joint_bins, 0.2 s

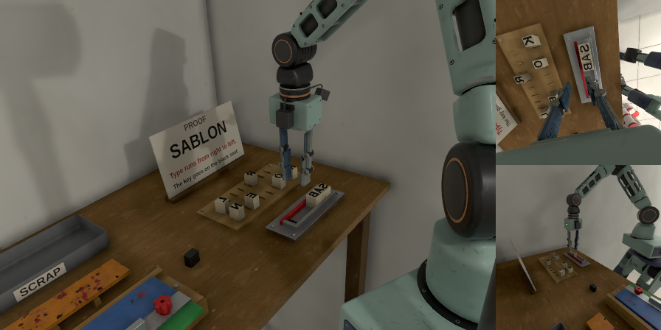R joints 32 34 37 106 -27 48 -98, 507 -30 943, 1 0 -100, -90 -44 -1, 36. Torso joints 374. Base. Camera -200 408 1400, 81 -37 -46, -45 -89 -7

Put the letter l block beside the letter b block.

109 138 129 111 125 138 133 66 128 128 128 128
